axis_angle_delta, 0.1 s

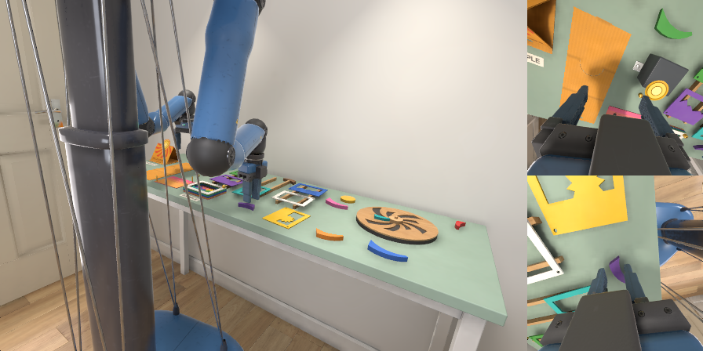R 254 -194 42, -1 0 -100, -96 29 0, 33. L 504 251 114, 0 0 -100, 0 -100 0, 94. Base. Camera -563 -552 379, 89 35 -28, 38 -92 6

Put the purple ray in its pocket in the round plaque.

right position: 0.0 0.0 -1.7; rotation: 0.65 -0.76 -0.02 0.5
left position: 0.0 0.0 0.0
base: 0.0 0.0 0.0
